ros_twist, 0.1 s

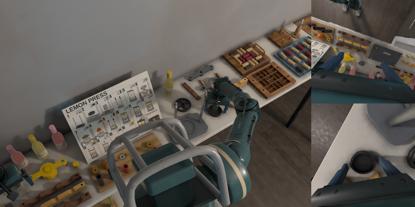R 441 -591 18, 0 0 -100, 65 76 0, 90. L 399 359 336, 1 -1 -100, -9 100 -1, 110. Base. Camera -151 142 1321, 50 -31 -81, -54 -84 -1

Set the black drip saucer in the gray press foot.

right_twist: {linear: {x: 0.000, y: 0.000, z: 0.000}, angular: {x: 0.00, y: 0.00, z: 0.00}}
right_gripper: {position: 0.060}
left_twist: {linear: {x: 0.000, y: 0.000, z: 0.000}, angular: {x: 0.00, y: 0.00, z: 0.00}}
left_gripper: {position: 0.110}
cmd_vel: {linear: {x: 0.000, y: 0.000}, angular: {z: 0.00}}
